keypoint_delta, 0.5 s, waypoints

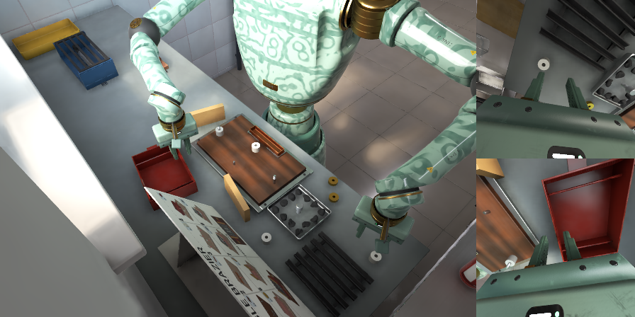R -206 745 624, -1 100 1, -89 -1 -45, 30. L 279 761 348, 0 100 1, -82 0 58, 43. Base. Camera 828, -4 78 62, 100 5 0

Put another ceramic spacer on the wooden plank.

R500501501501499498500499499 L520508477500500498500500498 B500500500
